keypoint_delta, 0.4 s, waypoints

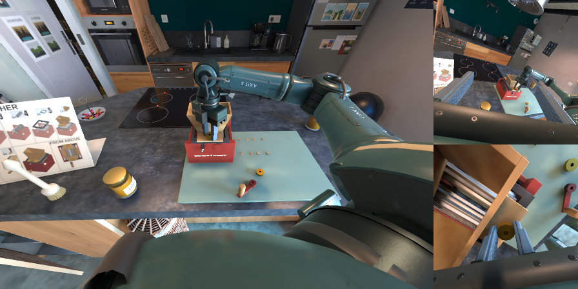R -24 336 398, 0 100 0, 76 0 -65, 29. L -491 16 11, 44 7 89, 88 -22 -42, 110. Base. Head -28 44. Camera 492, 0 70 72, 100 0 0

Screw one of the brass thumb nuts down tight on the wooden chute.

R499500500516500500484500502 L499500500 B500500500
